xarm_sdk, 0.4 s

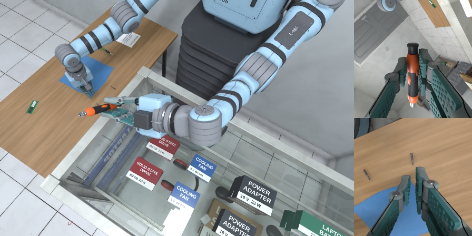R 476 -407 815, 0 0 -100, 94 -35 0, 8. L 585 -103 1169, 15 -91 -39, 62 39 -68, 17. Camera 714 111 1600, -39 -15 -91, -51 86 8
right.set_servo_cartesian([475.9, -406.6, 815.2, 180.0, 0.0, 69.5])
right.set_gripper_position(55)
left.set_servo_cartesian([584.7, -102.9, 1168.9, -119.6, 38.4, 169.8])
left.set_gripper_position(118)

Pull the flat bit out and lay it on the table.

right.set_servo_cartesian([476.5, -406.7, 805.3, 179.9, 0.0, 69.6])
right.set_gripper_position(63)
left.set_servo_cartesian([584.9, -103.3, 1159.9, -119.6, 38.5, 169.9])
left.set_gripper_position(0)
